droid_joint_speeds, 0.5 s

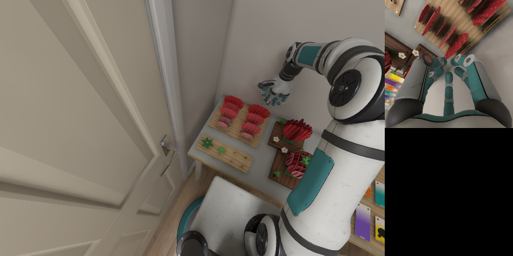R joints -13 33 89 0 58 26, 636 131 210, 0 -1 -100, 97 -23 0, 25, tips 0 -20 146, 19 -6 146, 12 16 146, -12 16 146, -19 -6 147. Torso joints 710. Base. Camera 1 220 831, 44 24 -87, 48 -88 0

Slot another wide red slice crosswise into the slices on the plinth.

[-0.06, 0.11, -0.04, 0.01, -0.07, -0.35, 0.84, 0.000, 0.000, 0.000, 0.000, 0.000, 0.000, 0.000, 0.000, 0.000, 0.000, 0.000, 0.000, 0.000, 0.000, 0.000, 0.000, 0.000, 0.000, 0.000]
